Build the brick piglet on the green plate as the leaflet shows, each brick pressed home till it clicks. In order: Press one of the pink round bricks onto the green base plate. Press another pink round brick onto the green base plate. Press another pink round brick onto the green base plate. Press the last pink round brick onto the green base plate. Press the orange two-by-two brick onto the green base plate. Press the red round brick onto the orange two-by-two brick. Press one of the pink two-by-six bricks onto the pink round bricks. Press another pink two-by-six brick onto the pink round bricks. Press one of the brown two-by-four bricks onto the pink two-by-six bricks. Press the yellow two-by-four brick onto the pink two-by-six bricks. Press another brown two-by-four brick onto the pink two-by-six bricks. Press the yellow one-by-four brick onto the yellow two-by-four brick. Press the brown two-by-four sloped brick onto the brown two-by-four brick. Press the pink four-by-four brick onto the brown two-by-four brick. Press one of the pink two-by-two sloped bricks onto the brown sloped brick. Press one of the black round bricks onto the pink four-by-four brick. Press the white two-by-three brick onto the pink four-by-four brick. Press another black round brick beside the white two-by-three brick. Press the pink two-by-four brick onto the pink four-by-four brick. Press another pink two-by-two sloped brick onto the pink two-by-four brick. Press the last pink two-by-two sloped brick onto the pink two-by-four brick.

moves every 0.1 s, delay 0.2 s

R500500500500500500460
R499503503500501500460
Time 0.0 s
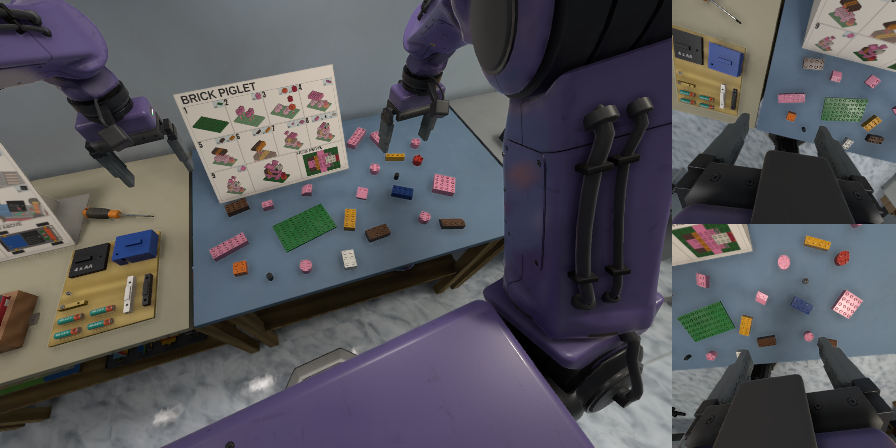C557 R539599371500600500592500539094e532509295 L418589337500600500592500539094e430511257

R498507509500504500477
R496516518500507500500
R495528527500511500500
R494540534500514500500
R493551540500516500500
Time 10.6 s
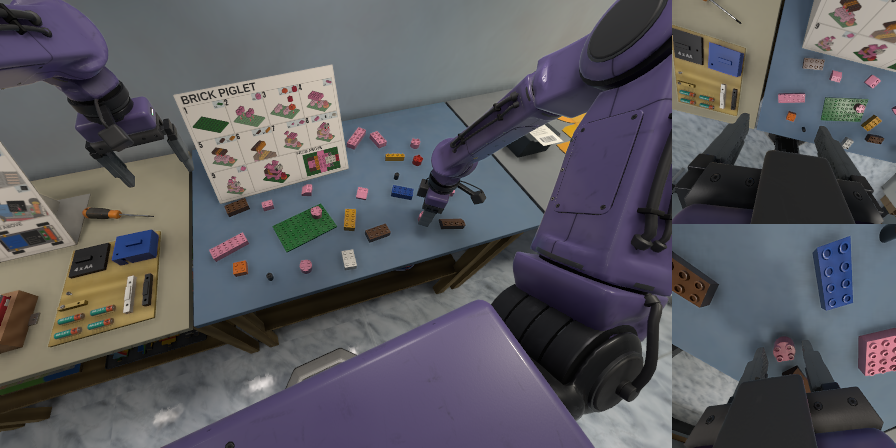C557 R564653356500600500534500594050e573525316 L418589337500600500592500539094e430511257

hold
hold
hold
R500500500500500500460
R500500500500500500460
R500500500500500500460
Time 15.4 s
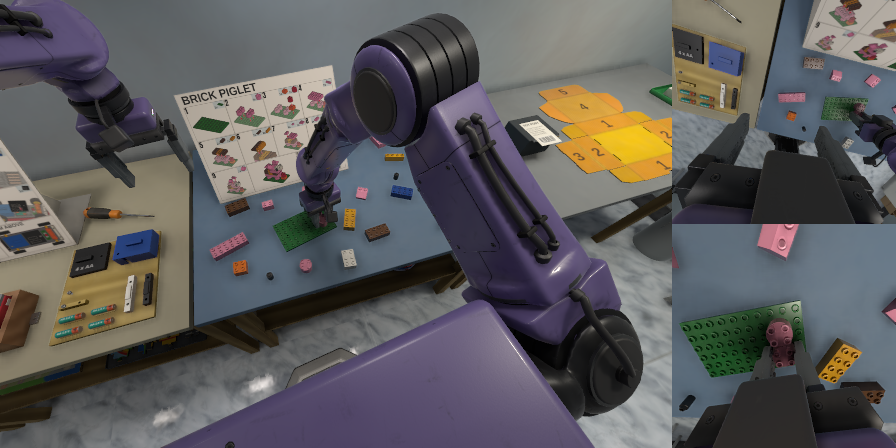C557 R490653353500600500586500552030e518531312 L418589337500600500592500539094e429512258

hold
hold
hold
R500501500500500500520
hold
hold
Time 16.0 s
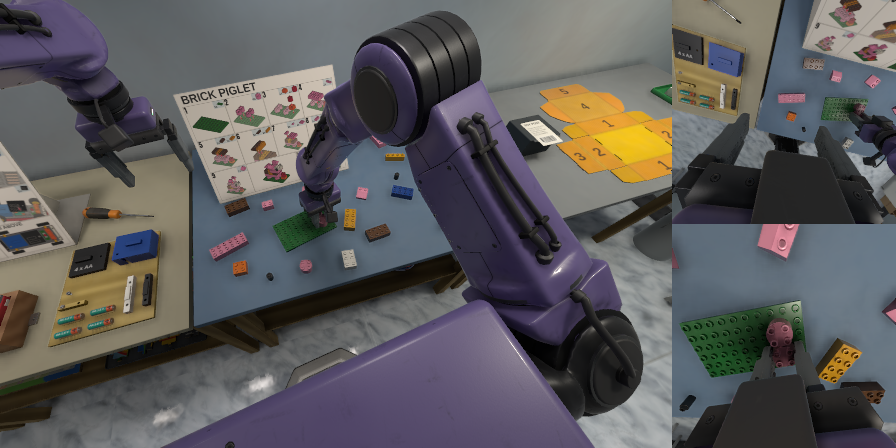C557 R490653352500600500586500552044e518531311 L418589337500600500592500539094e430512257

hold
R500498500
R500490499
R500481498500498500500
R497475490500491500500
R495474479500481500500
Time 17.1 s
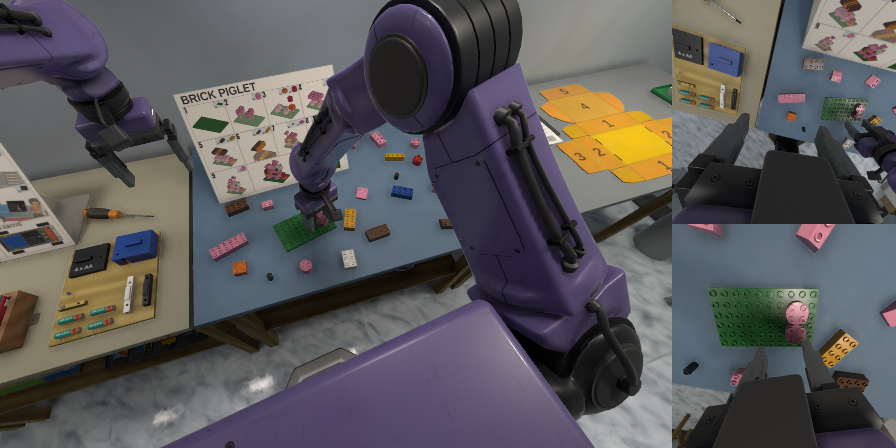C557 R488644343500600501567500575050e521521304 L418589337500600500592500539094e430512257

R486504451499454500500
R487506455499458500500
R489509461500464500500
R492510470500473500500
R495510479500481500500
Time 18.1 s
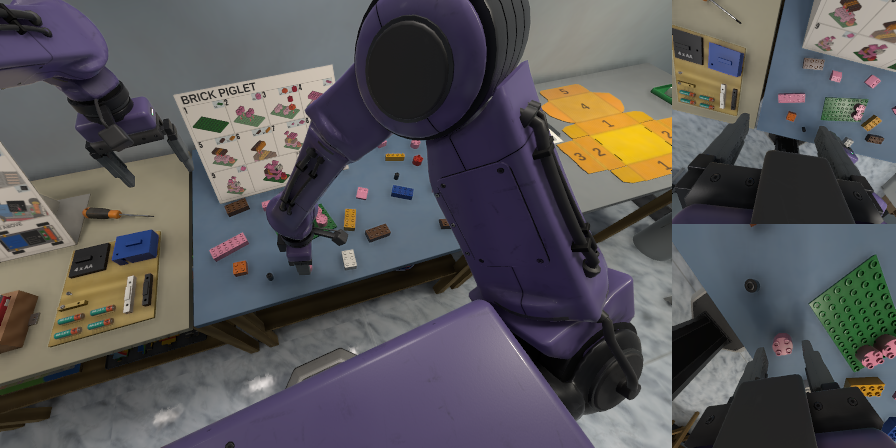C557 R481648318500600500493500600050e518520299 L418589337500600500592500539094e430512257

R500509500
R501517500
R501521500
R500519500 L500500500
R500512500
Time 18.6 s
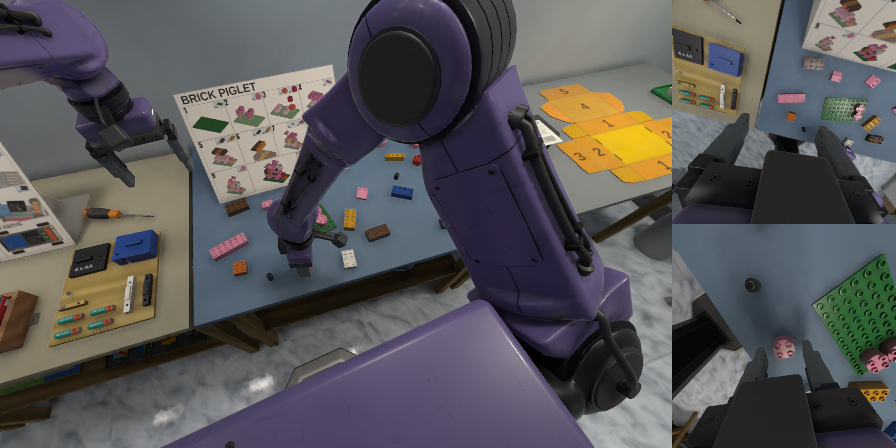C557 R481652318500600500493500600050e516522301 L418589337500600500592500539094e430512257

hold
hold
hold
hold
R500500500500500500460
R500500500500500500460
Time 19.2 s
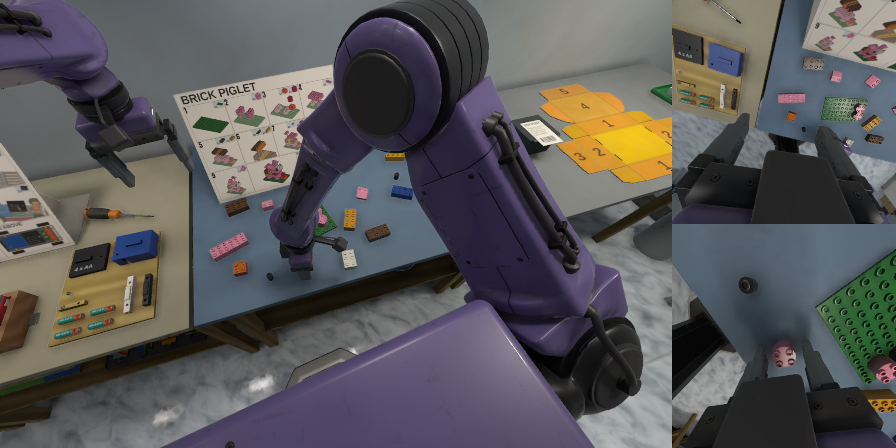C557 R481655318500600500493500600050e514524301 L418589337500600500592500539094e430511257

R500500500500500500462
hold
R500496500
R500488500
R500478502500503500500
R499468507500507500500
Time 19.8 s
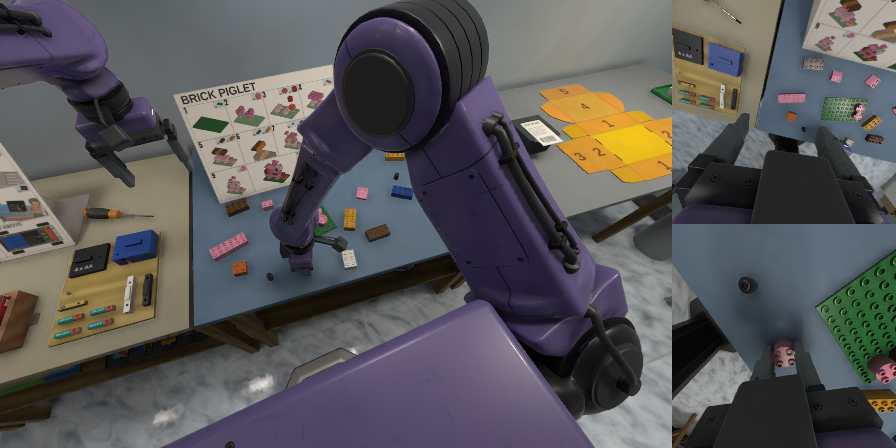C557 R481654318500600500493500600030e515524301 L418589337500600500592500539094e430511257

R496467516500515500500
R493473526499525500500
R491481534499533500500
R490489540500538500500
R489494542500540500500e496511509
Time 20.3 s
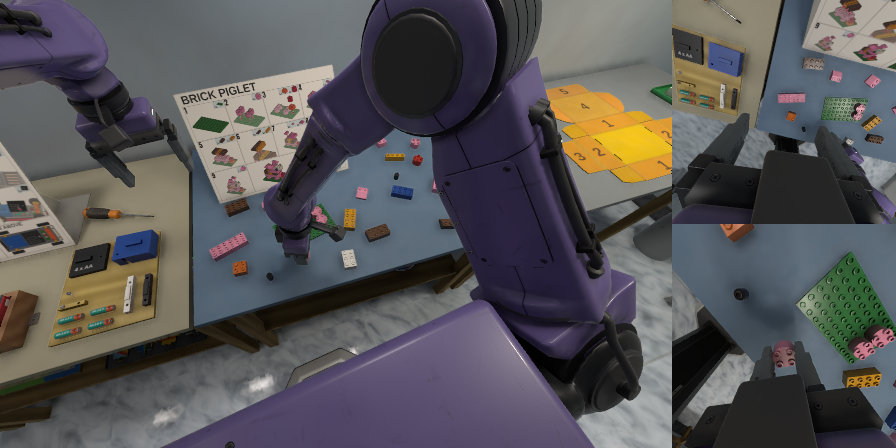C557 R479644324500600500513500599030e519519300 L418589337500600500592500539094e429511257

R489497542500540500500e494514511
R489499542500540500500e496517516
R490502542500540500500e495519517
R490504540501538500500e495521517
R491507536501534500500e496522517
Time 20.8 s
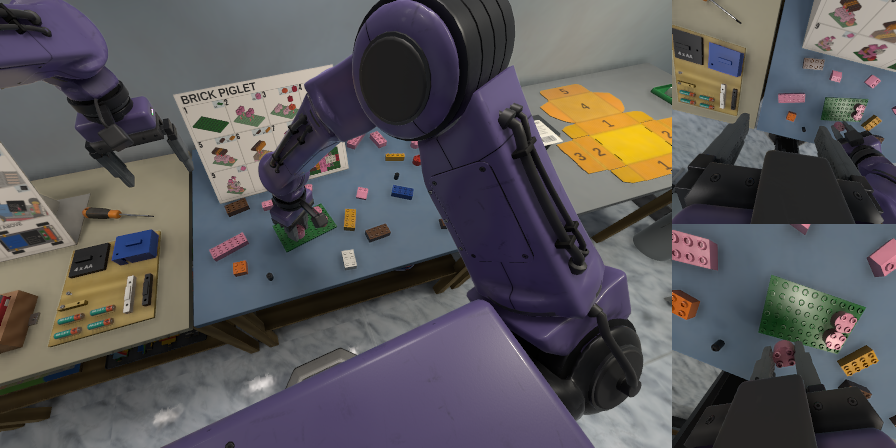C557 R475642341500600499565500576030e517524304 L418589337500600500592500539094e430511257

R493509529501527500500e497520515
R495510521500520500500
R497508513500513500500
hold
R499502503
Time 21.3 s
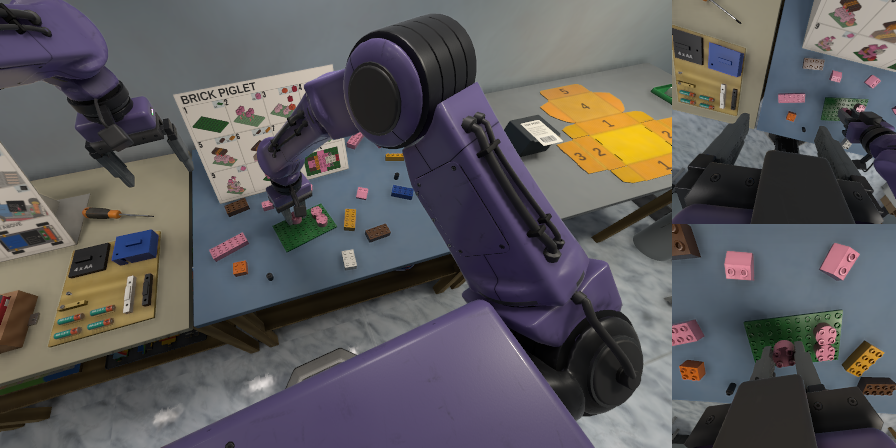C557 R473645350500600500584500553030e516531309 L418589337500600500592500539094e430511257

hold
hold
hold
R500507500
R500512499500501500500
R500516499
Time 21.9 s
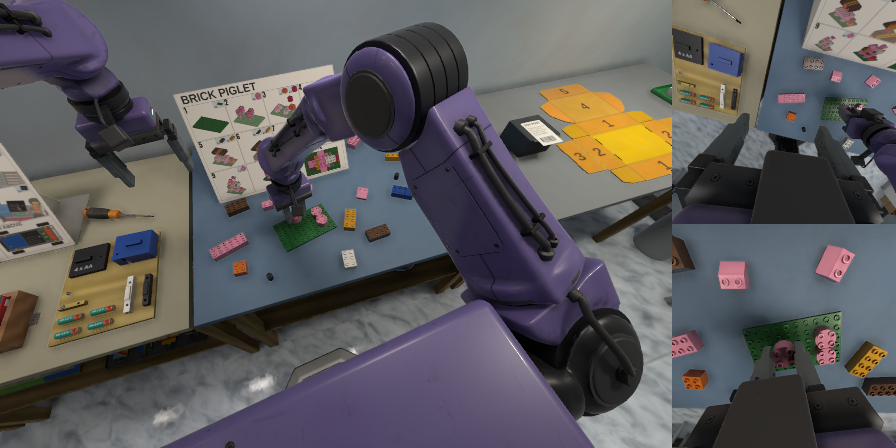C557 R473647351500600500586500551030e516532310 L418589337500600500592500539094e430511257

R500516500
R500514500
R500512500
R500512500
R500513500e500509506
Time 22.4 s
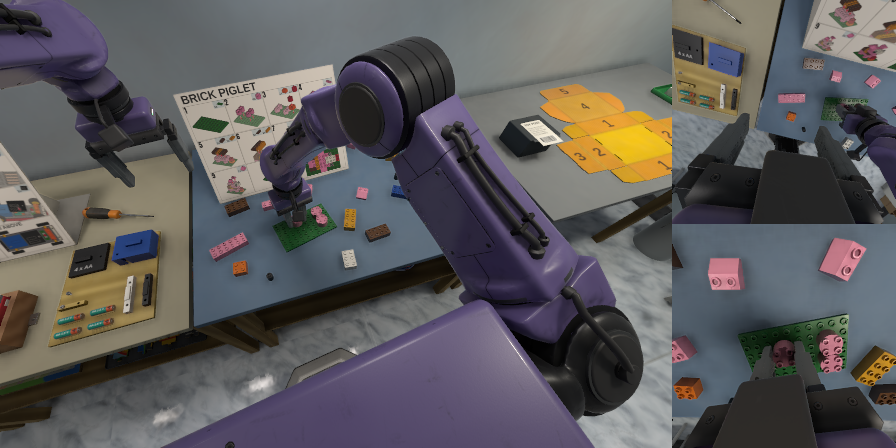C557 R472652351500600500586500550030e514536311 L418589337500600500592500539094e430511257

R500513500e502509507
R500514500e504509508
hold
R501511500
R501507500
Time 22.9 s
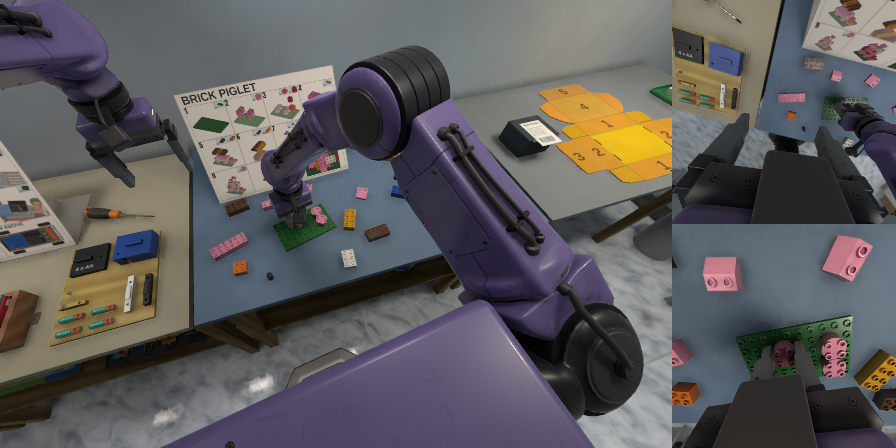C557 R472653352500600500586500550030e514538314 L418589337500600500592500539094e429512258

R501502500
hold
R501501499
hold
R500501499
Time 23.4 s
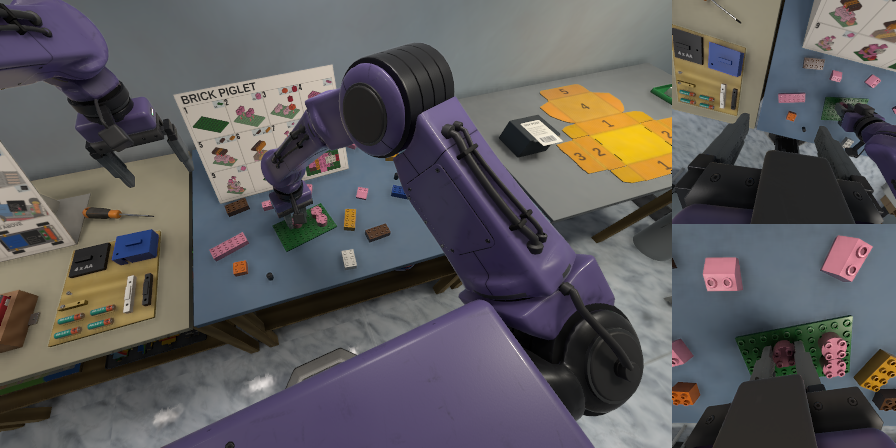C557 R472653351500600500586500550030e515537313 L418589337500600500592500539094e430511257

hold
hold
R500501500500500500514
hold
hold
hold
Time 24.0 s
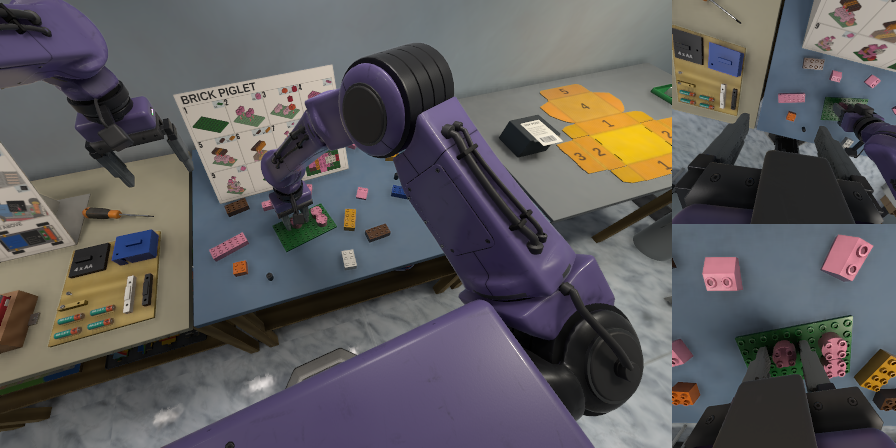C557 R472653351500600500587500550044e515537313 L418589337500600500592500539094e430511257

R500499499
R500492499
R500482500
R500468500
R500459500
R500460500
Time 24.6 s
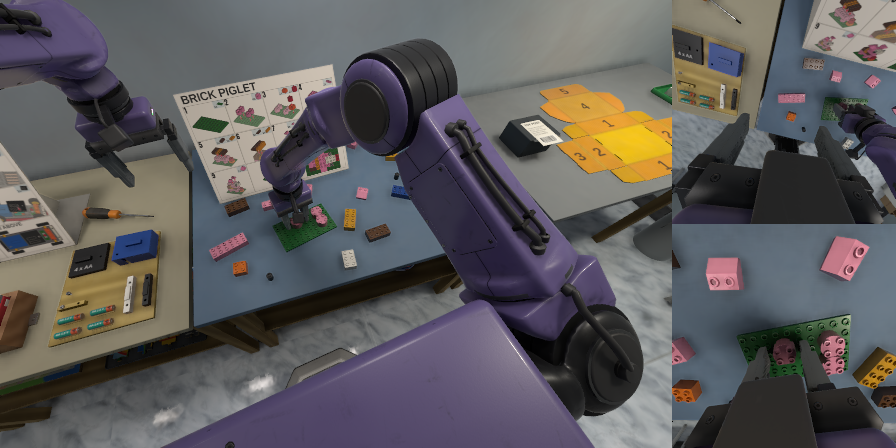C557 R473650351500600500586500550044e516534312 L418589337500600500592500539094e430511257

R500468499
R501480499
R500490500
hold
hold
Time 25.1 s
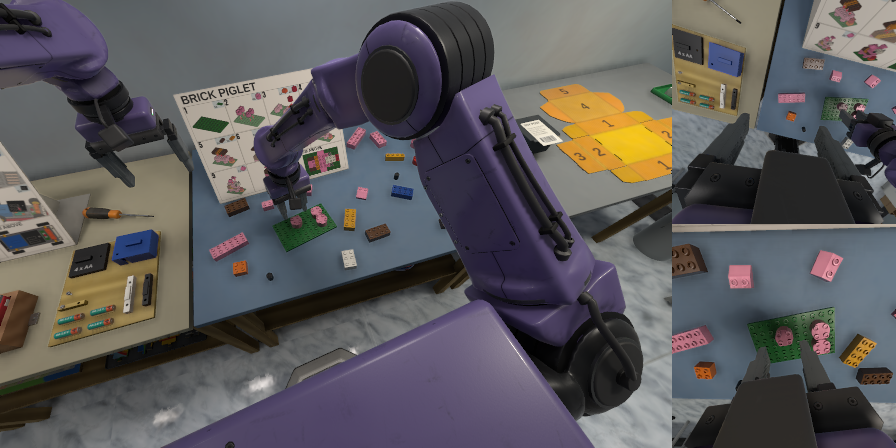C557 R473638351500600500586500550044e519527309 L418589337500600500592500539094e430511257

R500499500
hold
L500499500
R500495500e501495501 L500495500e500495500
R500487500e501487501 L500486500e500487500
R500476500e501477500 L500476500e500478499
R500469500e501471499 L500468500e500472499
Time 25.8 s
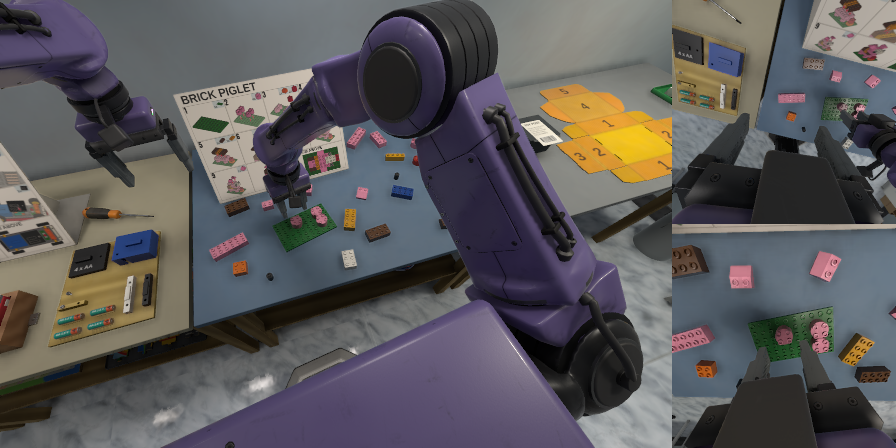C557 R473638351500600500586500550044e519527309 L418589337500600500592500539094e430511257

R500465499e501468499 L500466499e500470499
R500468499e501469500 L500468499e500470499
R500475500e499473501 L500475500e500471501
hold
hold
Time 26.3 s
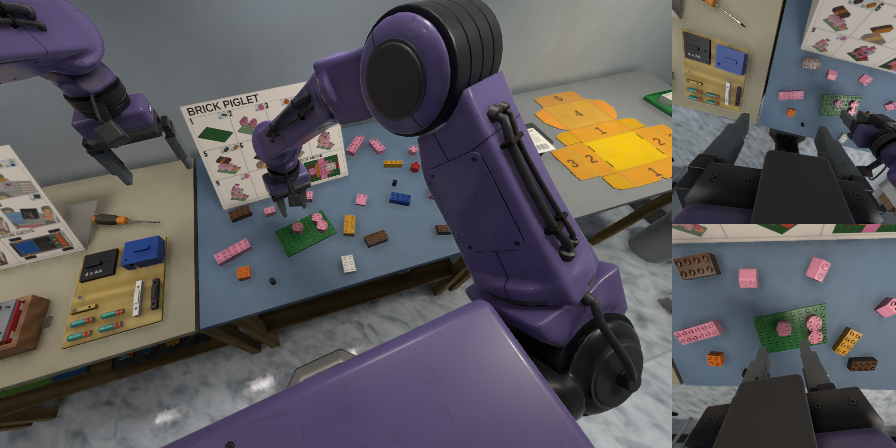C557 R472636351500600500586500550044e520526309 L418587337500600500592500539094e430510256

R500498500
hold
hold
hold
hold
